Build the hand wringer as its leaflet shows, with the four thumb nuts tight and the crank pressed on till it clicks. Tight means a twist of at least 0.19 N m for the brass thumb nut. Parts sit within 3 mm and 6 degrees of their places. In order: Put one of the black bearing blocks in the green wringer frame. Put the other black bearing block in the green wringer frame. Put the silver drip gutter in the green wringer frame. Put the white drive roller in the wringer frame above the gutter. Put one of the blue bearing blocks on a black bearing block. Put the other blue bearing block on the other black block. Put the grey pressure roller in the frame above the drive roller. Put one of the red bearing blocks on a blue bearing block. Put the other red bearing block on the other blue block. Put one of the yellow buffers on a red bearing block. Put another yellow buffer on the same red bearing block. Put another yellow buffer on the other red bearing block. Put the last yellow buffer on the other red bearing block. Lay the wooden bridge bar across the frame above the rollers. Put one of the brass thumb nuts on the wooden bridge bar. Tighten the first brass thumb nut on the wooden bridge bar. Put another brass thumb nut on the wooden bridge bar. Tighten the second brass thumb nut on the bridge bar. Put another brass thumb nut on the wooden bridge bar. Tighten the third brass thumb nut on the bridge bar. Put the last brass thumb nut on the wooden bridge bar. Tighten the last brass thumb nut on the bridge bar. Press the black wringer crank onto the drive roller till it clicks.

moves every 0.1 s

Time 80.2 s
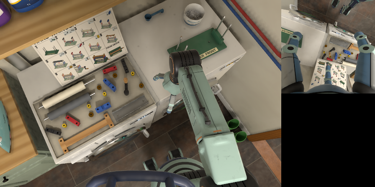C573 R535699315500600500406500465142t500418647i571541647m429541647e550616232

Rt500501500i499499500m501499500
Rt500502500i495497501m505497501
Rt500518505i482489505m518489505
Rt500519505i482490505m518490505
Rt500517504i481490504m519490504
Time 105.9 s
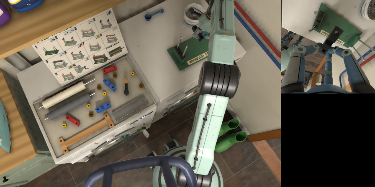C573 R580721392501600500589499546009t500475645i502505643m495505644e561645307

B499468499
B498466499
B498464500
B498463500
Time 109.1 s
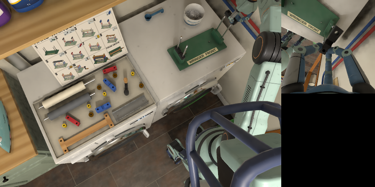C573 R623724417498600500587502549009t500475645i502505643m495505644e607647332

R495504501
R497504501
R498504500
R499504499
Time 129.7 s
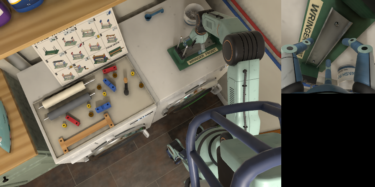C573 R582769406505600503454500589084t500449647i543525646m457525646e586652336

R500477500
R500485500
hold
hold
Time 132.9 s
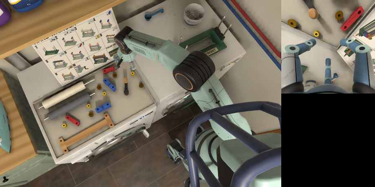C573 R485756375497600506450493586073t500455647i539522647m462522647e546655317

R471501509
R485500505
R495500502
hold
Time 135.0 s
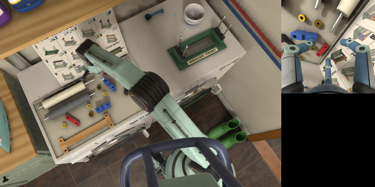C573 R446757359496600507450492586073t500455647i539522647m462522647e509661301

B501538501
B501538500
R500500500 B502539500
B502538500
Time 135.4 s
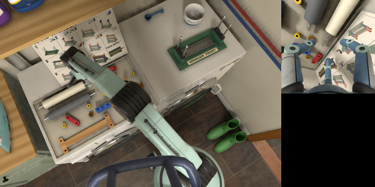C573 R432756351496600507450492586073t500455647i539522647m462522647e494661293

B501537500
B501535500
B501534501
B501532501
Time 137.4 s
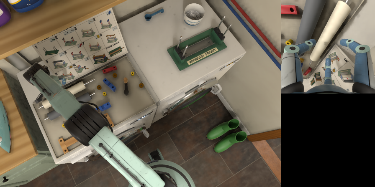C573 R400757334496600507450492586073t500455647i539522647m462522647e463662276

R502505502
hold
R500500500
hold
hold
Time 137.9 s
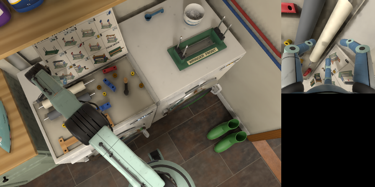C573 R401759335496600507450492586073t500455647i539522647m462522647e463662277

R502514499500501500500
R504527499
R503532500500501500500
R501527500
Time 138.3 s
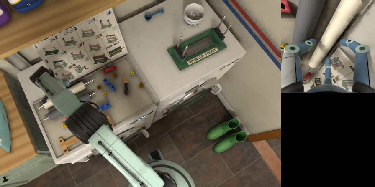C573 R402768334496600507451492587073t500455647i539522647m462522647e462666278

R500522500
R500516500
R501509500
hold
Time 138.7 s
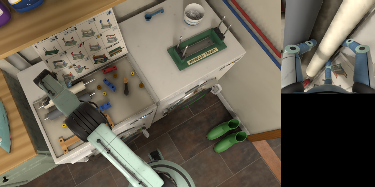C573 R402774335496600507451492587072t500457647i539522647m462523647e461669279

R501503499
hold
Rt500505500i495497500m505496500
Rt500512500i489494500m510493500
Rt500512500i500500499m510493500
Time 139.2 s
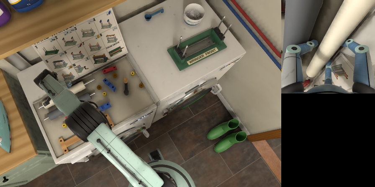C573 R402775335496600507451493587064t500463647i536521647m464522647e461670279

R500500499t500505500i502501500m511493500
Rt500504499i493495498m507495498
Rt500515495i477486493m520486492
Rt500526489i465479484m532479483
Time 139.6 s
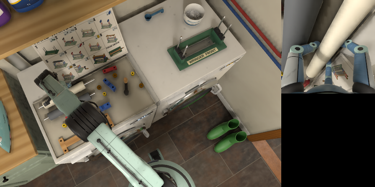C573 R402775335496600507451492587053t500468647i531520646m470520647e461669279

Rt500529486i466478481m534478480
R501496499t500532485i472479483m528479482
R507484501t500530487i480482488m520482487
R516472504t500527489i484483491m516484491
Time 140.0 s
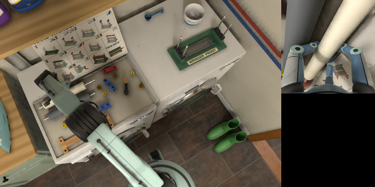C573 R403773335496600507451492587036t500468646i517517642m484516642e462667279

R529465507t500525490i486485492m513485492
R540466508500501500500t500523491i488486493m511486493
R546470509t500522492i489487494m510487494
R548473510t500521493i491487495m508488495
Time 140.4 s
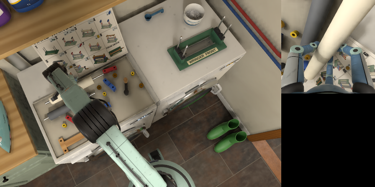C573 R419760338496600508452491587037t500468646i517517643m484517643e472654278

R548473510t500520493i491488495
R548473510t500519494i492488496m507489496
R548474510499501499500t500518494i493489496m505489496
R547474510t500517494i494490496m505490496
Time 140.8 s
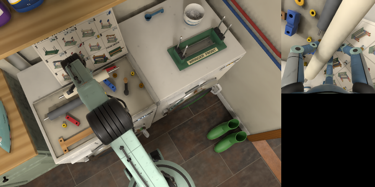C573 R440749343496600507452492587038t500468647i518517644m483517644e485643275

R547474510t500516495i495490497m503491497
R548474510i496491497
R547474510t500515495i497491497m503492498
R547474510500501500500
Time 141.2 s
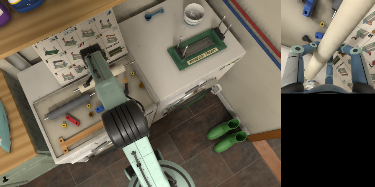C573 R458740347496600507452492588038t500467647i518517644m482517644e496636272

R547474510m502492498
R548474510
R547474510
R544475510500501499500
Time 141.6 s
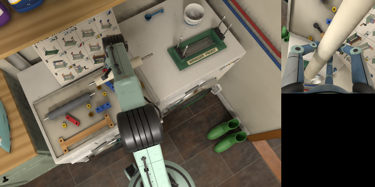C573 R479729351495600507453491588039t500467647i518517644m482517644e505631269

R537479508m503491497
R529483506
R516490503
hold
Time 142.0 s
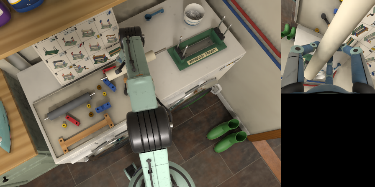C573 R494721354496600507454492588039t500467647i518517644m482517644e510630268

hold
Rt500516495i495490497m504491497
hold
B500498500
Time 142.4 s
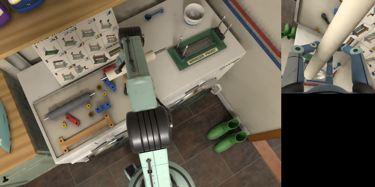C573 R494721354496600507454492588038t500467647i518517644m482517644e509630268

B500494500
B500490500
B500487500
Ri496491498 B499483500
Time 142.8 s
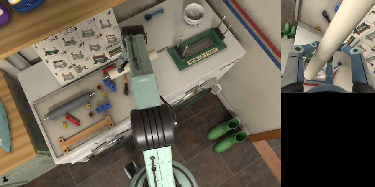C573 R497721356496600507454492588038t500467647i518517644m482517644e513630270

B499479500
B500476500
Rm503492498 B500473500
B499471500
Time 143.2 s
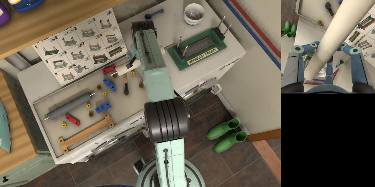C573 R505721361496600507454492588039t500467647i518517644m482517644e521630275

Rt500515495i497491497m502492498 B499468500
B499466500
Ri498492497 B500465500
Rt500514496i498492498 B500463500
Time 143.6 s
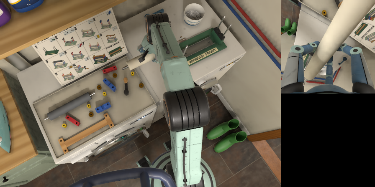C573 R518721368496600507454492588039t500467647i518518644m482517644e534630282

B499462500
Rt500516495i496491497m503491497 B499461500
B499462500
B499462500
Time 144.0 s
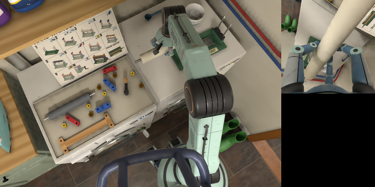C573 R531721376496600507454492588039t500467647i518518644m482517644e549630291

B499462500
B500463500
B500465500
B499467500
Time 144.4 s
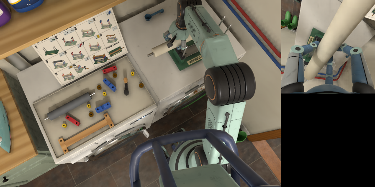C573 R547722385496600507454492588039t500467647i518517644m482517644e563630299

B499469501
R500498499 B499472501
B500474500
B500477499
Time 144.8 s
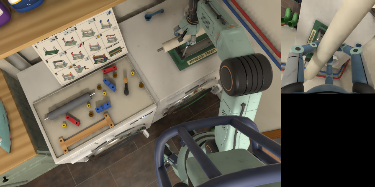C573 R558722391496600507454492588039t500467647i518517644m482517644e573630305

B500480500
B499484500
B499488500
B500492500
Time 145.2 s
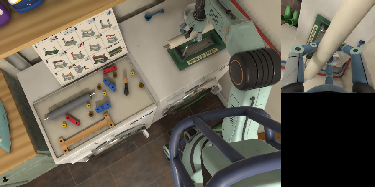C573 R564722395496600507454492588039t500467647i518517644m482517644e580630309

B500495500
hold
hold
hold
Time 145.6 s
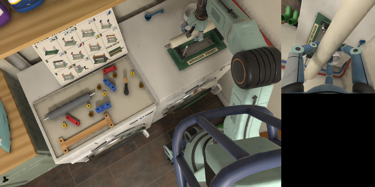C573 R565722395496600507454492588039t500467647i518517644m482517644e581630309

hold
hold
R504502502
R507505504
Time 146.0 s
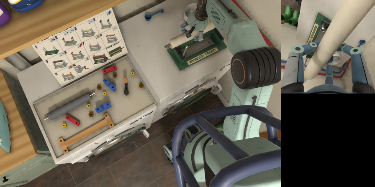C573 R566722395496600507454492588039t500467647i518517644m482517644e581630310

R505503503
R502499501
hold
R500498499
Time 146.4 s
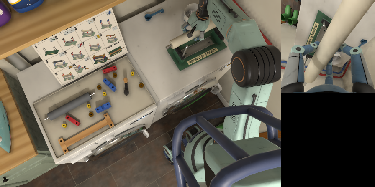C573 R567723396496600507454492588036t500469647i517517643m483515643e581631311

Rt500513495i499492498m501494499
Rt500512496i499493499m500494500
Ri500493499
Rm500494499
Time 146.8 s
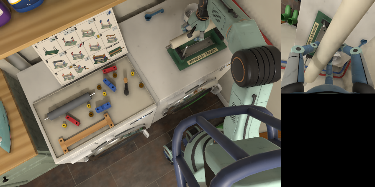C573 R567724396496600507454492588037t500469647i518517644m482516644e581631311

R502499501t500511496i501493499m499495499
R511501506499500501500t500510497i501494500
R521503512m498495500
R531506518499500502500i501494499
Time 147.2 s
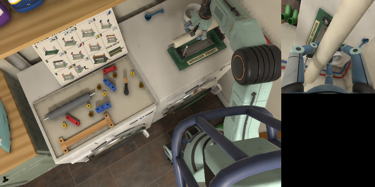C573 R570724398496600507454492588037t500469647i518517644m482516644e583632313

R538509521499500502500
R536518519498500502500
R528527515498500502500t500510497i502494500
R515535509499500502500
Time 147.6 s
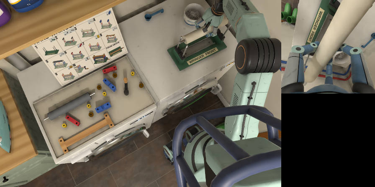C573 R586733407492600504454493589037t500469647i518517644m482516644e589639323

R504538502499500502500
R500538499499500502500
R500535499t500509497m498496499
R501530499i503495499m497496500
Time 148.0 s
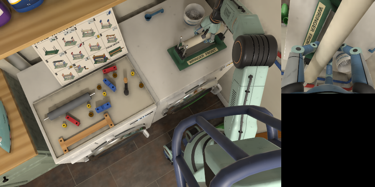C573 R587748408489599502454493589037t500469647i518517644m482516644e590646330

R500525500
R499521499i502495499m498496500
R500517499t500511496i500494499m499495499
R500512500i500493499m500494499
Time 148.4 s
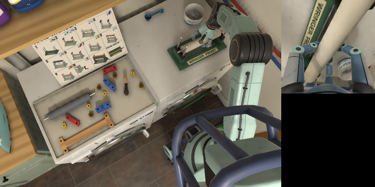C573 R587761408489599502454493589037t500469647i518517644m482516644e590650334

R500508500m500494499
R500503499t500512496i499493499m501494499
R500500499
Rt500512496i498492498
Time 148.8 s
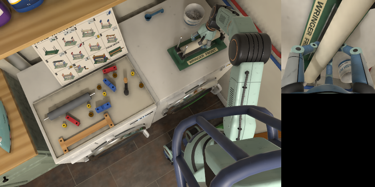C573 R587763408489599503454493589036t500469647i518517644m482516644e590651334

hold
Ri499493499
R500501500t500510497i500496499m500496499
Rt500501499i507500501m493501501
Rt500490500i516506503m483506503
Rt500486500i520505503m480508503
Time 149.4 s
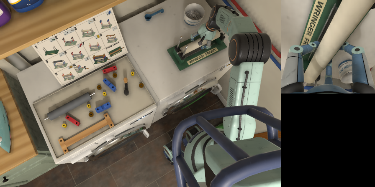C573 R587763408489599502454493589052t500464646i527520646m472519646e590651335

Rt500487500i517504502m484505502
Rt500494500i509502500
Ri503501500m497500500
hold
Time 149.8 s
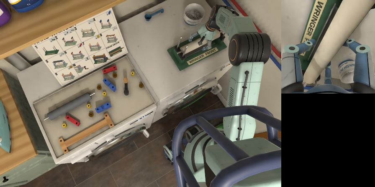C573 R587763408489599502454493589074t500455646i539523647m461522647e590651335

R500495500
R500486500
R500478500
R500474500
